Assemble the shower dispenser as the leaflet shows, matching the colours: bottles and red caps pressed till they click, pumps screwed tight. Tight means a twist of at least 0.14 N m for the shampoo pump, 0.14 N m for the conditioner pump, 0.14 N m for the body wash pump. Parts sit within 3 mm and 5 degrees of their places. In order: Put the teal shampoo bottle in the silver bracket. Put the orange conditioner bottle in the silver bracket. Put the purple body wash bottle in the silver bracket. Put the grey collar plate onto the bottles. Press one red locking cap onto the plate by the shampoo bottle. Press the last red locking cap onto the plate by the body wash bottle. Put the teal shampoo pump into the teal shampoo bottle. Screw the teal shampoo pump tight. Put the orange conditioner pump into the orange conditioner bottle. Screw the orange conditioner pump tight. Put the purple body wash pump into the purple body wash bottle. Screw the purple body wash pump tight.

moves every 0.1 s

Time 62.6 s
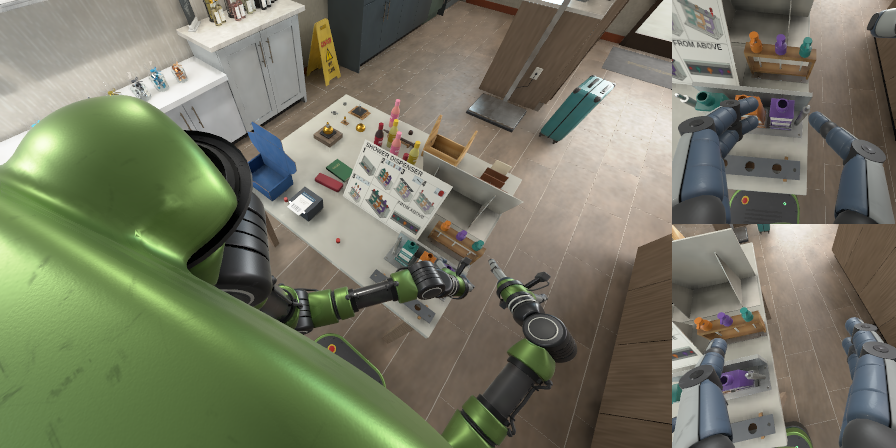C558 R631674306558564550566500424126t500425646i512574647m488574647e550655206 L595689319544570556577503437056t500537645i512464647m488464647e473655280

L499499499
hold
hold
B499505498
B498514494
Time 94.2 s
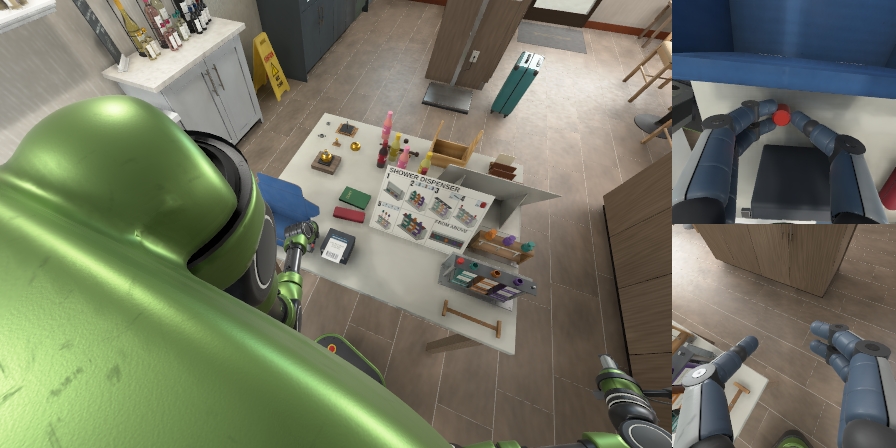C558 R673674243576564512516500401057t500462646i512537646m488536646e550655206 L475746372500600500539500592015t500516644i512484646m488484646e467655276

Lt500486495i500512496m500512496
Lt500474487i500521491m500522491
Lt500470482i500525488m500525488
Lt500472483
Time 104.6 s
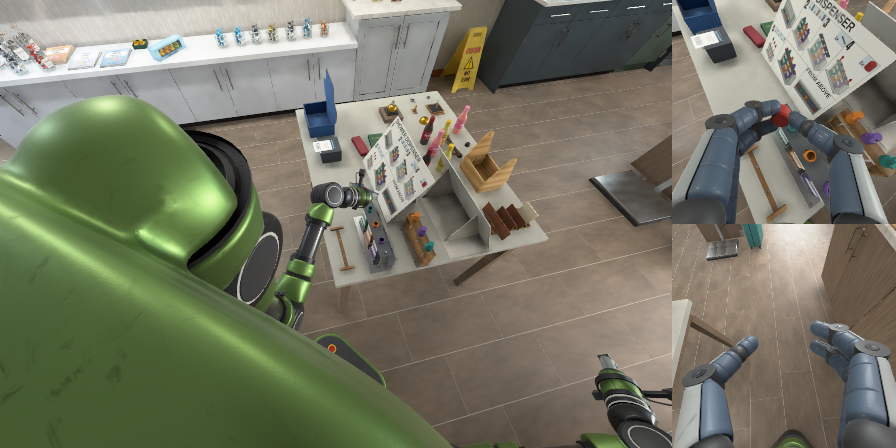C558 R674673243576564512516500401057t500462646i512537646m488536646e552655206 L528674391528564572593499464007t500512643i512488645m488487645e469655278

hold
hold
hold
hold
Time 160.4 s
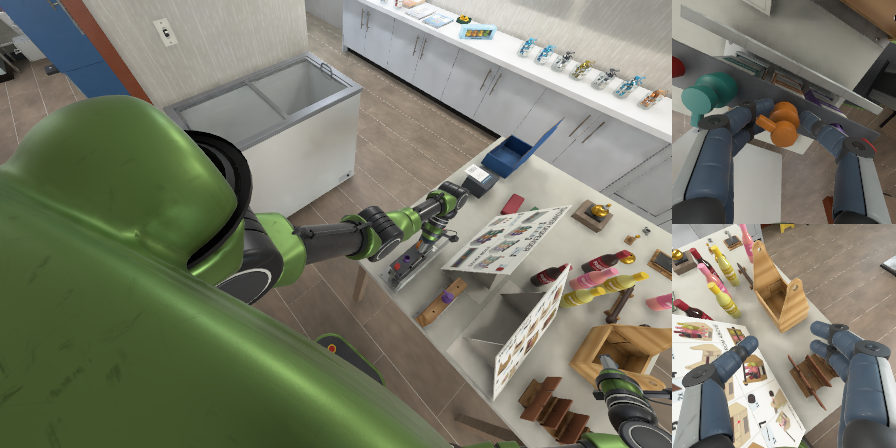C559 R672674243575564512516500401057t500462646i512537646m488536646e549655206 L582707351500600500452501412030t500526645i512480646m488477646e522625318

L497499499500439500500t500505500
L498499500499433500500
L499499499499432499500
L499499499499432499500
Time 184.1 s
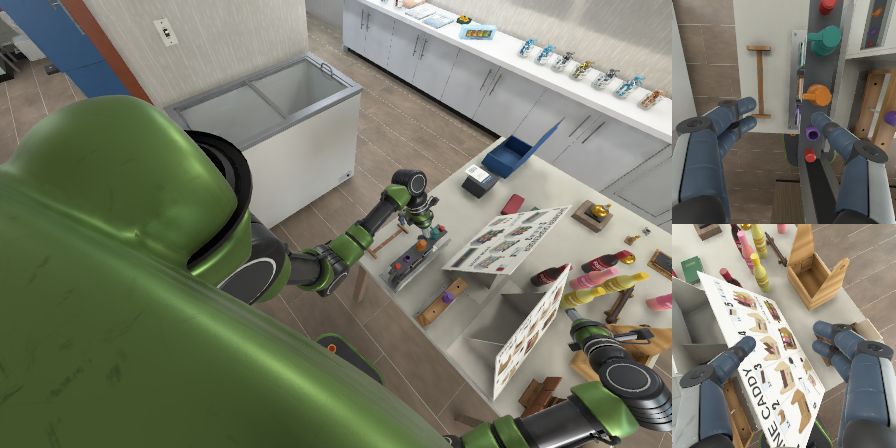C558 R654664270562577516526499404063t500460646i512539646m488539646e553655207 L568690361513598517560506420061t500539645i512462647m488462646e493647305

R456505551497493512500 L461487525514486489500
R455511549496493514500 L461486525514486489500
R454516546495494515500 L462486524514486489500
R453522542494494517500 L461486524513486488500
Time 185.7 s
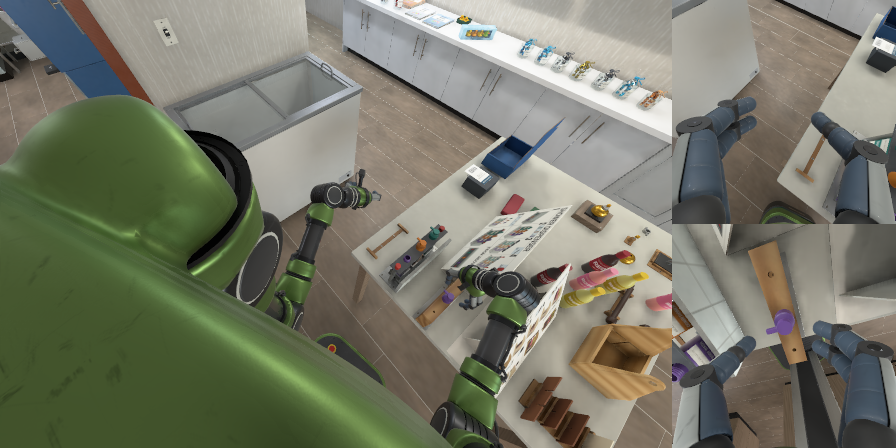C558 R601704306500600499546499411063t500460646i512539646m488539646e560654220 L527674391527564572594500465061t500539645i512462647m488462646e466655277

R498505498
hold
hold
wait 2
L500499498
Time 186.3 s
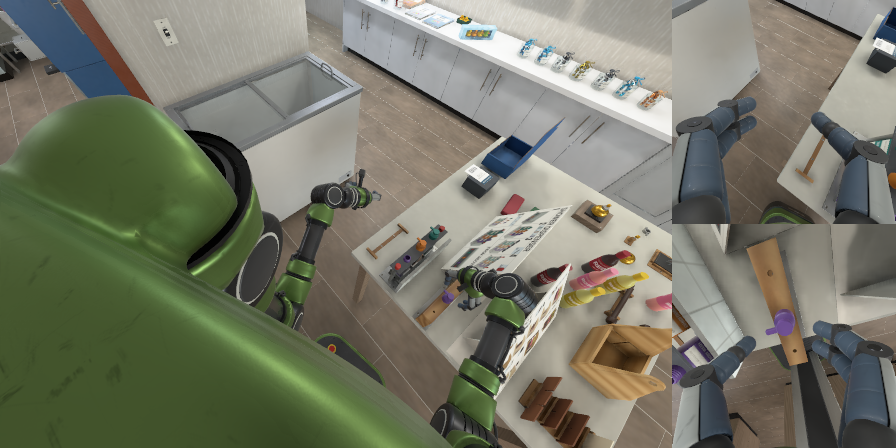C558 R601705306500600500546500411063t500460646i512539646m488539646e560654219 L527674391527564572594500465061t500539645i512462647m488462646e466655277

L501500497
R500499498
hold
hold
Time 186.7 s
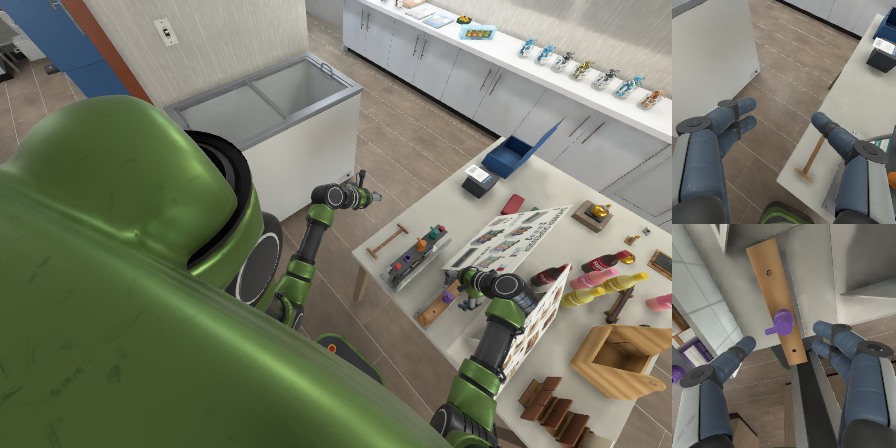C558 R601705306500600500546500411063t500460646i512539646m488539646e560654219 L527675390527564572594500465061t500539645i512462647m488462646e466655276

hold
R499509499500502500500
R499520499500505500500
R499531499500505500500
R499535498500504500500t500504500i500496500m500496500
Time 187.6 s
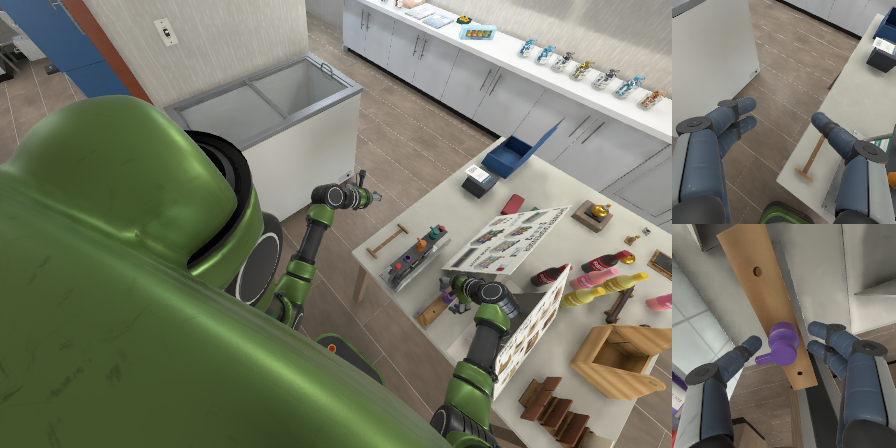C558 R601720306500600499541500409050t500467645i512534646m488533647e559654219 L527675390527564572594500465061t500539645i512462647m488462646e466655276

Rt500505499
Rt500516496i500488498m500488498
Rt500506500i500494500m500494500
Ri500490500m500491500
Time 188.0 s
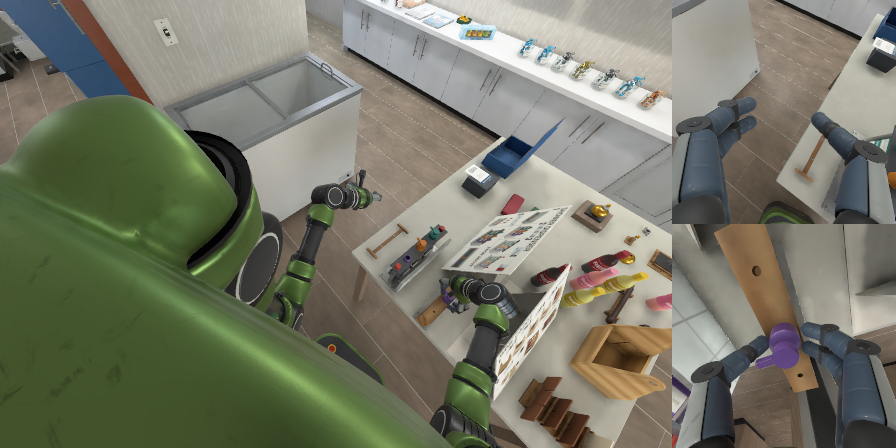C558 R601721306500600500541500409031t500477643i512525646m488525646e559654219 L527675390527564572594500465061t500539645i512462647m488462646e466655276

Rt500496502i500497501m500497501
Rt500497501i500496501m500496501
Rt500507498i500496499m500495499
Rt500521493i500486495m500486495
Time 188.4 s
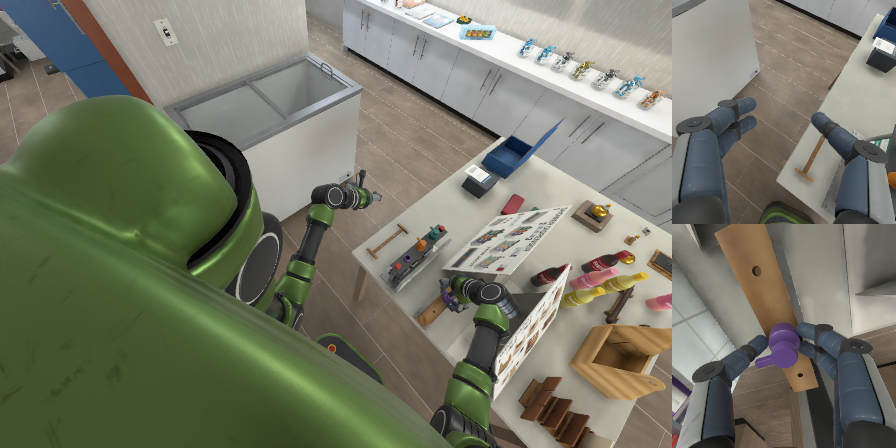C558 R601721306500600500541500409030t500475645i512521647m488521647e559654219 L527675390527564572594500465061t500539645i512462647m488462646e466655276

Rt500532485i500477490m500477490
Rt500526488m500479492
Rt500523490i500480492m500481493
Rt500520492i500481494m500482494
Rt500519493i500482494m500483494
Ri500483494m500484494
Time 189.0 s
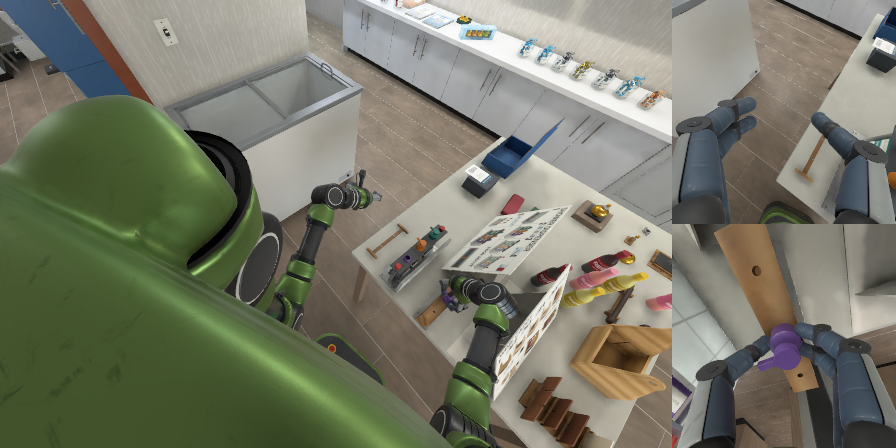C558 R601721306500600500541500409023t500480644i512520646m488519646e559654219 L527675390527564572594500465061t500539645i512462647m488462646e466655276

Rt500518493i500484494m500485494
R500498499t500516494i500485495m500486495
R500490499i500486495m500487495
R500479499t500515495m500487496
R500463499
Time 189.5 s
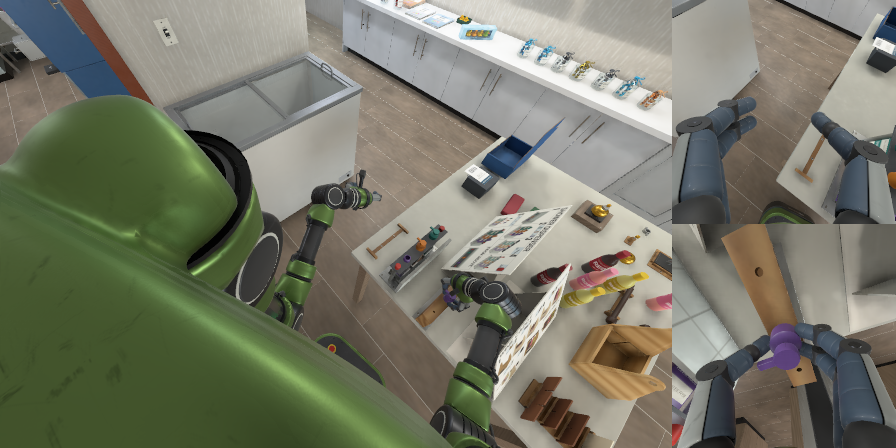C559 R601717306500600500541500409023t500479644i512520646m488519646e559654219 L527675390527564572594500465061t500539645i512462647m488462646e466655276

R499450499
R499441500i500487496m500488496
R498439501t500515495
R493445508t500514495
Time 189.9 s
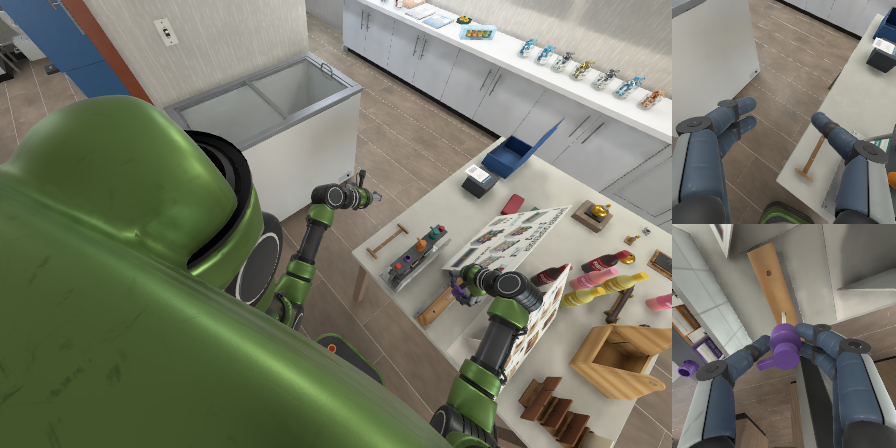C558 R601697306500600500541500409023t500479644i512520646m488519646e559654219 L527675390527564572594500465061t500539645i512462647m488462646e466655276

R485454516i500488496m500489496
R475463527499501501500
R467468536498502501500
R462470541t500513496
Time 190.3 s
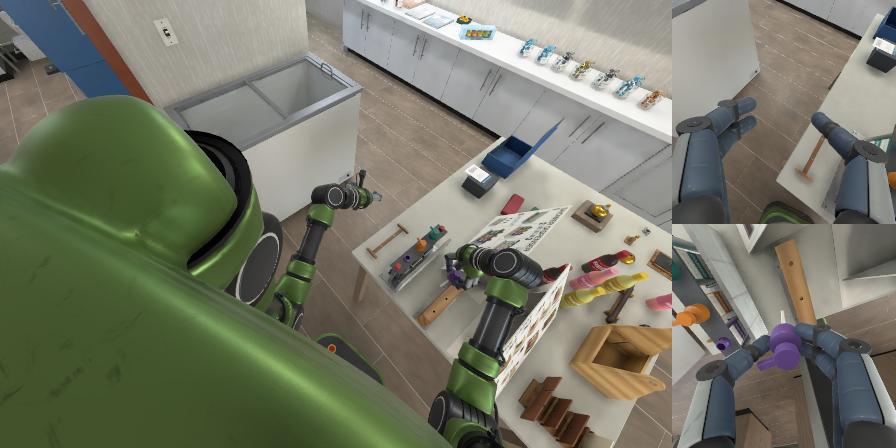C558 R592684316500600498539499408023t500479644i512520646m488519646e561652225 L527675390527564572594500465061t500539645i512462647m488462646e466655276

R460470543498502500500
R460470543499502500500
R461471542499502500500
R463473539499502501500
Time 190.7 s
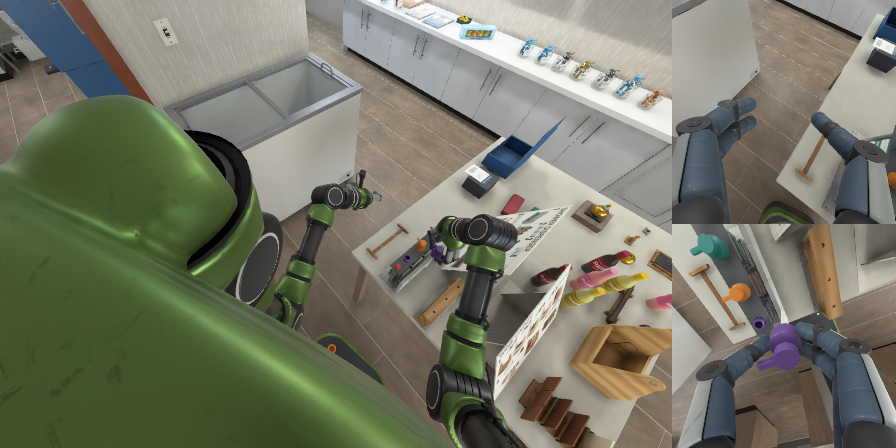C559 R578674331500600496537497407023t500479644i512520646m488519646e561649238 L527675390527564572594500465061t500539645i512462647m488462646e466655276

R467478534
R473491524
R479505514500501500500t500513496i500489496m500490497
R486515504
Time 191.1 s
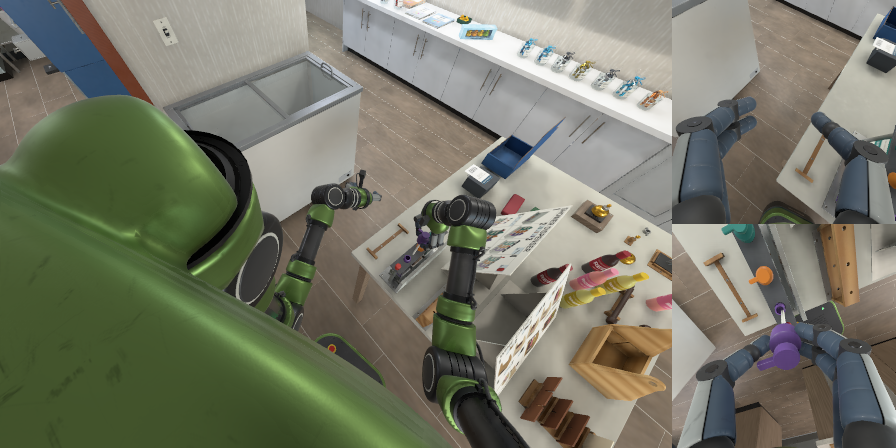C559 R569671340499600495536496407023t500479644i512520646m488519646e559645246 L527675390527564572594500465061t500539645i512462647m488462646e466655276

R491518499
R496513497
hold
hold
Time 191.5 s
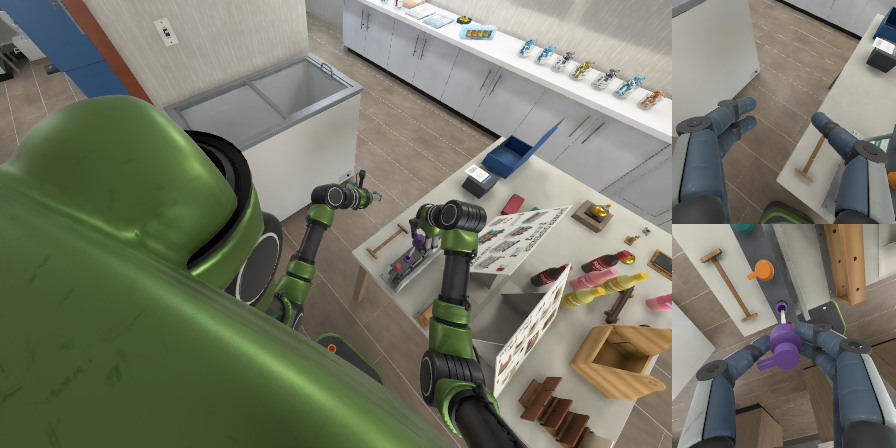C559 R567676340499600495536496407023t500479644i512520646m488519646e558646245 L527675390527564572594500465061t500539645i512462647m488462646e466655276

R500500499t500512496 L500499499
Ri500490497m500491497
R500501499
R500507499500502500500
R499517498500505500500
R499531498500505500500
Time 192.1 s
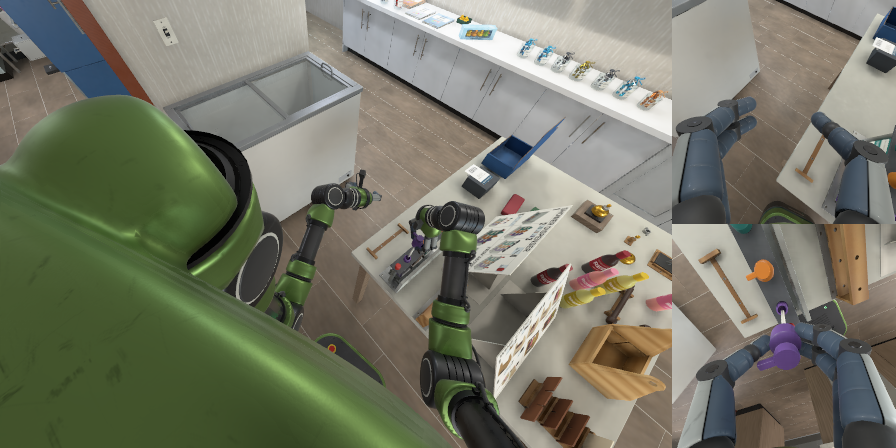C559 R567678340499600495534496406023t500479644i512520646m488519646e558646244 L527675390527564572594500465061t500539645i512462647m488462646e466655276

R499542498
R500549499
R500551498501501500500
R500544499
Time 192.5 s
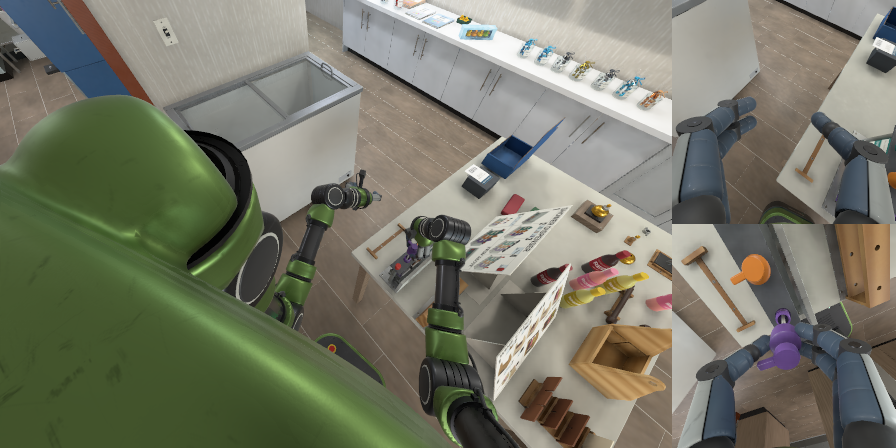C559 R567694340499600495531496405023t500479644i512520646m488519646e557648242 L527675390527564572594500465061t500539645i512462647m488462646e466655276

R500535498
R500525499
R500518498
R500513499
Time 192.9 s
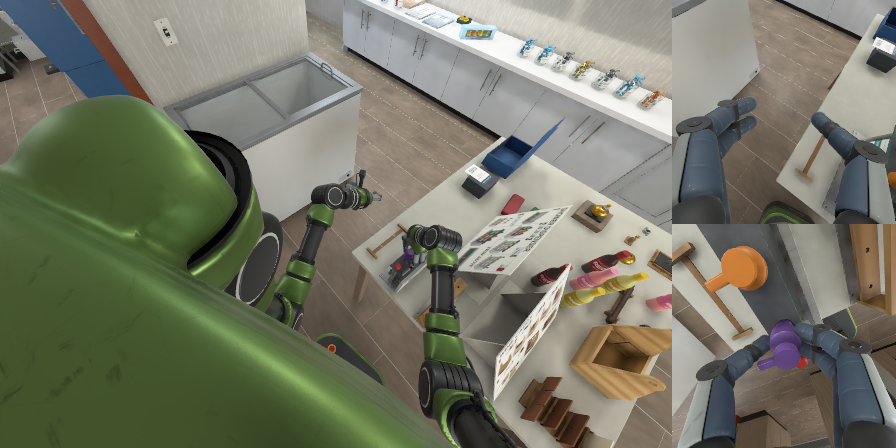C559 R567705340499600496531496405023t500479644i512520646m488519646e557648241 L527675390527564572594500465061t500539645i512462647m488462646e466655276

R500511498
hold
R500503499500502500500
R500503499500514500500
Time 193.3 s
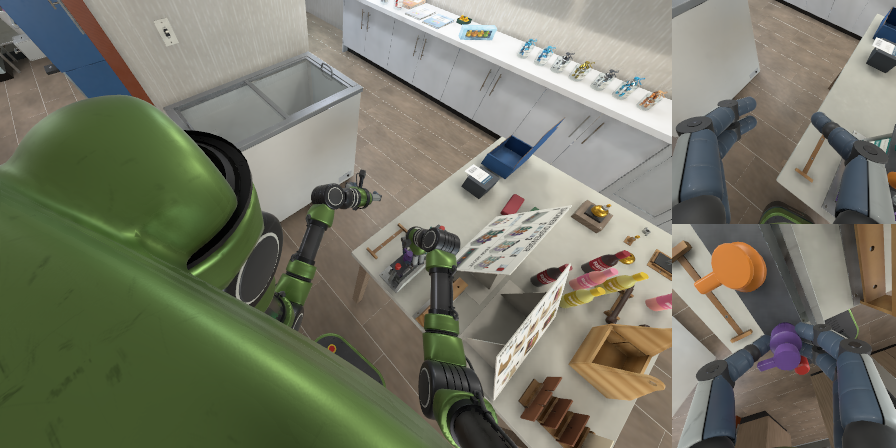C558 R567707340499600496530497405023t500479644i512520646m488520646e557648241 L527675390527564572594500465061t500539645i512462647m488462646e467655277

R500502499500526500500i500489496m500489496
R500502499500524500500
R500502499500514500500
Rt500513496i500487496m500488496
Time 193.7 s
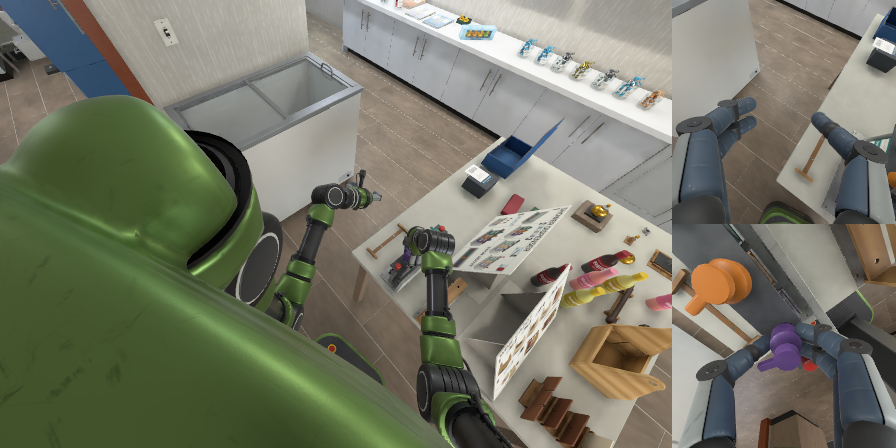C558 R567708340498600496506496400023t500480644i512520646m488520646e556649240 L527675390527564572594500465061t500539645i512462647m488462646e467655277

Rt500514495
Ri500486496m500487496
Rt500511496i500490497m500490497
R500500497502500499500t500504499i500496499m500497499
R500498496504500498500t500499500i500501500m500501500
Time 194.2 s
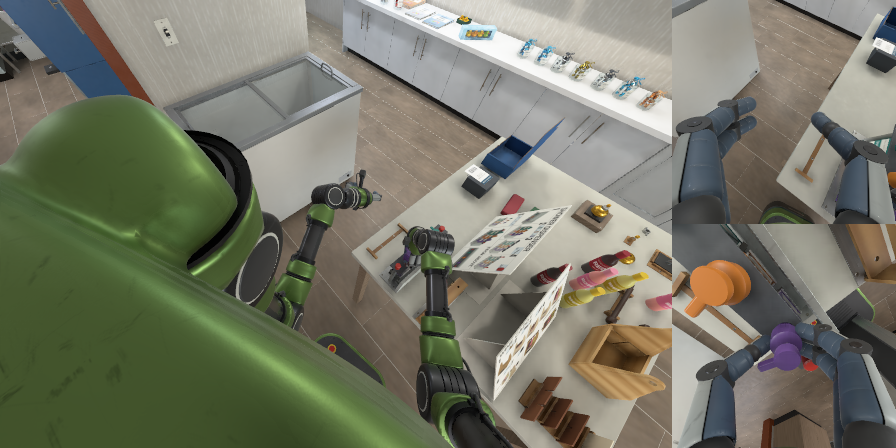C558 R567707340498600497505497400024t500479644i512520646m488520646e556649239 L527675390527564572594500465061t500539645i512462647m488462646e467655277

Rt500498500i500502500m500502500
Rt500497500i500503500m500503500
R500499498501500499500t500497500i500505500m500505500
R500499499500496499500t500493500i500507500m500507500
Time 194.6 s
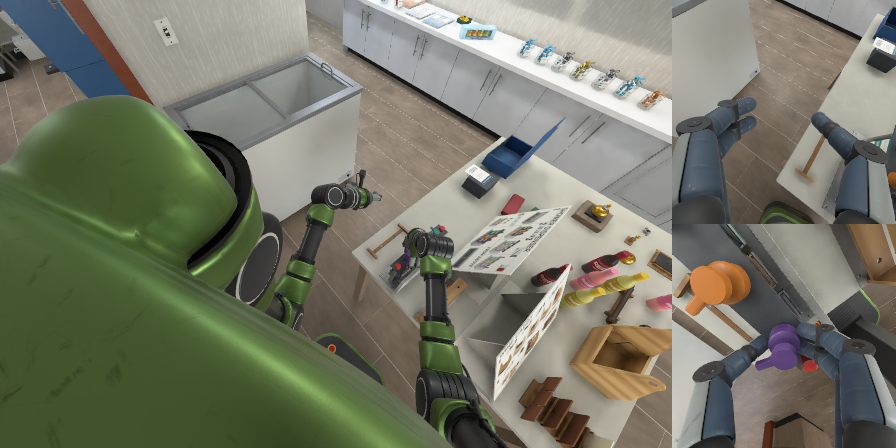C559 R567707340500600500505500400030t500475644i512523646m488523646e555650236 L527675390527564572594500465061t500539645i512462647m488462646e466655276

R500499499500478500500t500492501m500507501
R500499499500458500500t500495501i500504501
R500499499500442501500
R500499499501435501500t500503500i500498500m500498500
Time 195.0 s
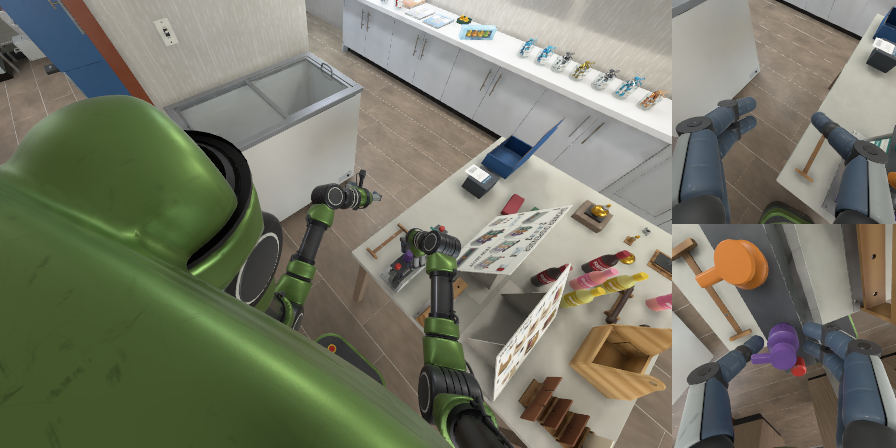C559 R567707339501600499544499410043t500469645i512529647m488529647e557649239 L527675390527564572594500465061t500539645i512462647m488462646e466655276

R500498499501433501500t500505499i500496499m500496499
R499498499501432501500t500502500i500497500m500497500
R499498499500432501500t500505499i500496499m500495499
R499498499500432501500t500512497i500491498m500491498
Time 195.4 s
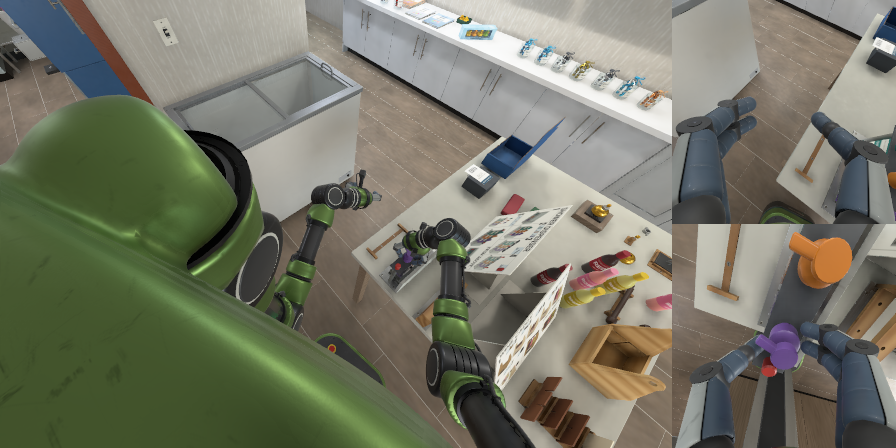C559 R567707339501600501596499471036t500472645i512526646m488526646e562643250 L527675390527564572594500465061t500539645i512462647m488462646e466655276

R500498498499432501500t500501500i500499500m500499500
R500499498499434501500t500506499i500495499m500495499
R500498497499452501500t500515495i500488497m500488497
R500498497499474500500t500528487i500478492m500478492
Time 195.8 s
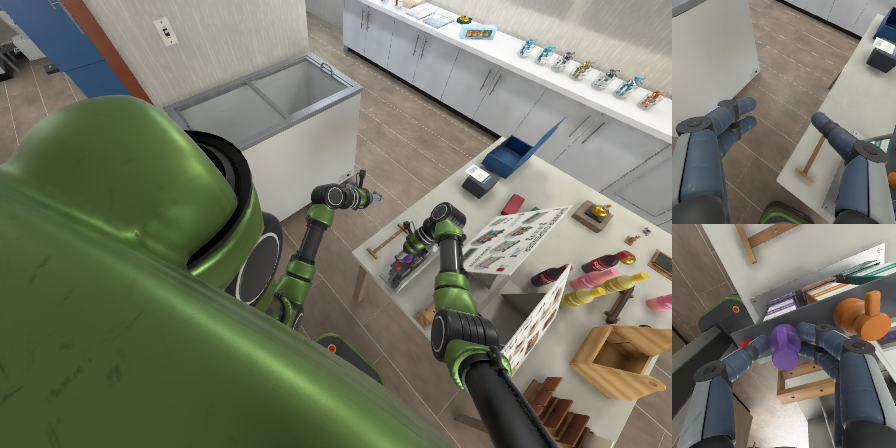C559 R567707339500600501589500545026t500478644i512521645m488521645e564634264 L527675390527564572594500465061t500539645i512462647m488462646e466655276

Rt500528486i500477491m500477491
R500498498500501500500t500528486i500477491m500477491
R500499498500521500500t500525488
R500500499500543500500t500524489i500478492m500478492
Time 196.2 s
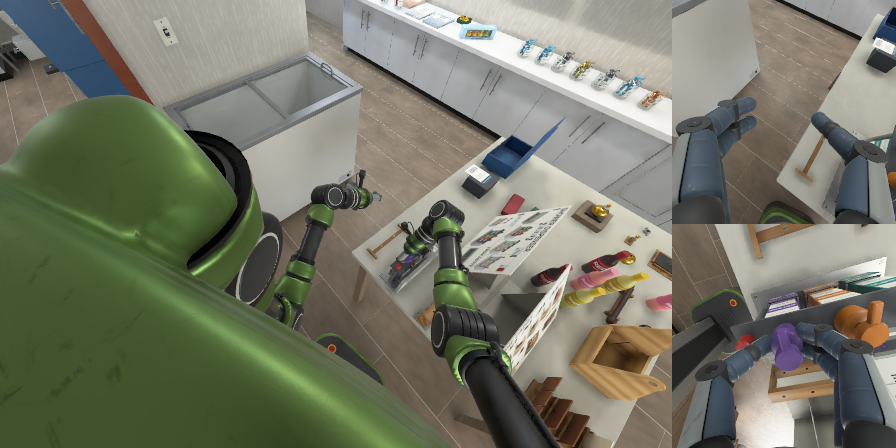C559 R567707339500600500589500546023t500481643i512520645m488520645e564633264 L527674390527564572594500465061t500539645i512462647m488462646e466655276

R500500499500560500500t500524490
R500500499500567500500t500523490i500479492m500479492
R501499498500568500500
R500499498501569500500t500523490i500481493m500481493
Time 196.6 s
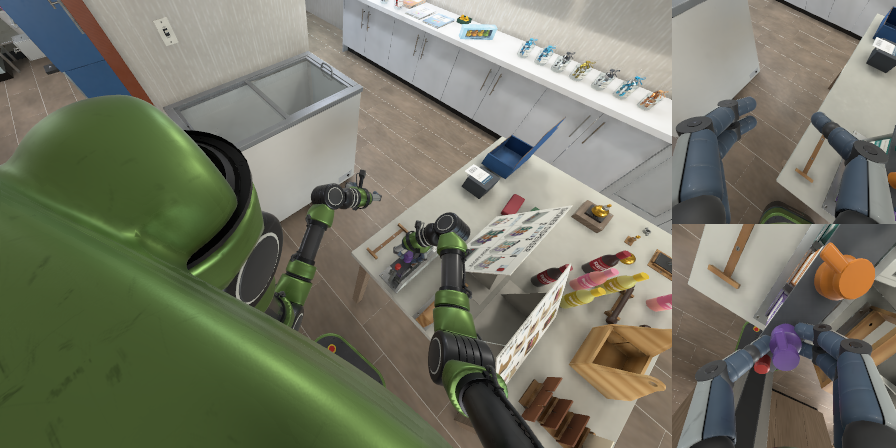C559 R567707339501600499596499474023t500480643i512519645m488519645e562642252 L527675390527564572594500465061t500539645i512462647m488462646e466655276

R500499498501569500500t500522490i500482493m500482493
R500499498501569500500t500522491i500483494
R500499498501568500500t500521491m500483494
R500499498502565500500t500518493i500486495m500486495
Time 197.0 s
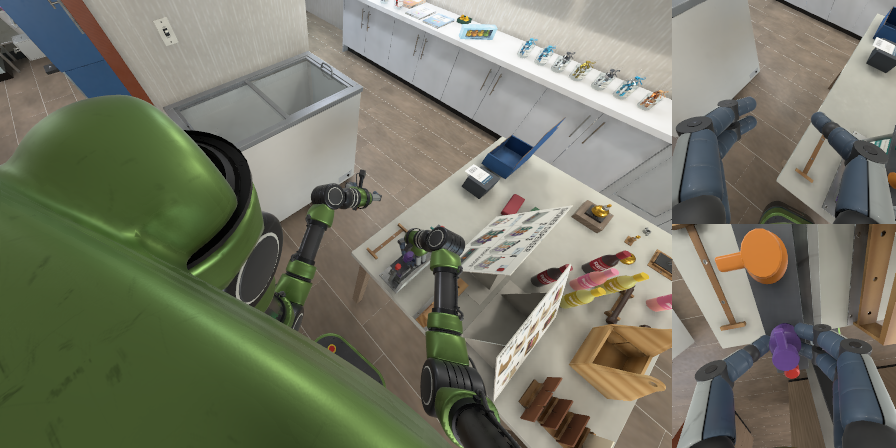C559 R567707339500600498546498411023t500479644i512519645m488519645e558648240 L527675390527564572594500465061t500539645i512462647m488462646e466655276

R500499498502547500500t500508497i500494498m500494498
R500499498502525500500t500499500i500501500m500501500
R500499498501509499500t500499500i500502500m500502500
R500499498501501499500t500498500i500503500m500503500
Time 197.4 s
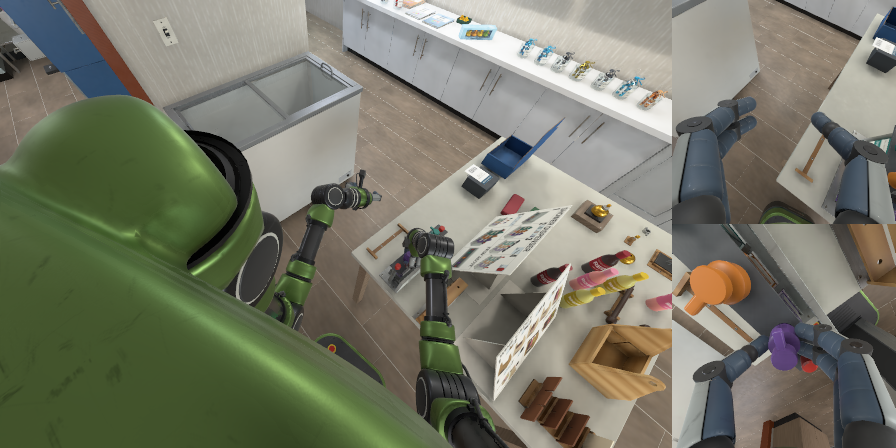C559 R567707340500600500506500400027t500476644i512520645m488520646e555650237 L527675390527564572594500465061t500539645i512462647m488462646e466655276

R500499498500484499500i500503500m500503500
R500499498500462500500
R500499499500444500500
R500499499500435501500
